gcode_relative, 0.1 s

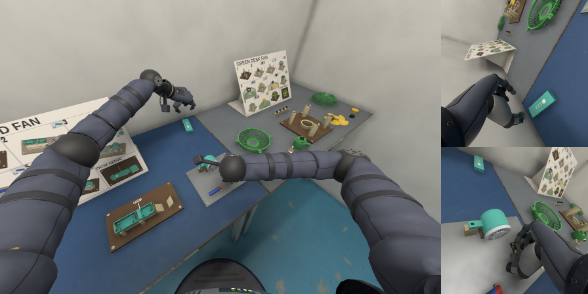R 474 -40 -1, 6 9 -99, 96 -26 3, 13, tips 16 27 105, 17 67 108, 6 43 74, -10 40 66, -21 39 60. L 766 143 120, 43 16 -89, -35 94 -1, 29, tips 15 -16 124, 15 -77 125, 6 -44 74, -10 -40 66, -22 -39 59. Base. Camera 130 -3 504, 70 -3 -72, -4 -100 0

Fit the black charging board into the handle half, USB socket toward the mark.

T1 G91 G1 X-0.2 Y0.4 Z-0.2 A0.0 B0.0 C0.0 S7.8
T2 G91 G1 X0.0 Y0.0 Z0.0 A0.0 B0.0 C0.0 S29.2
